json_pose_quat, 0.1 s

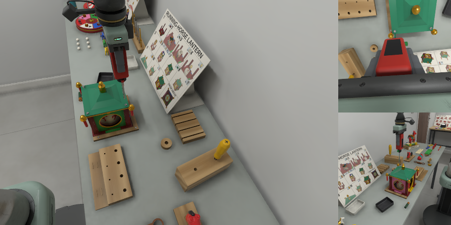R 273 -404 330, 0 0 -100, 100 0 0, 42. Base. Camera -187 -355 684, 55 -27 -79, -35 -93 8
{"arm": {"position": [0.273, -0.404, 0.330], "rotation": [0.001, 0.707, 0.707, 0.000], "gripper": 0.042}, "base": [0.000, 0.000, 0.000]}

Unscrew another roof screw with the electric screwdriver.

{"arm": {"position": [0.273, -0.404, 0.331], "gripper": 0.032}}
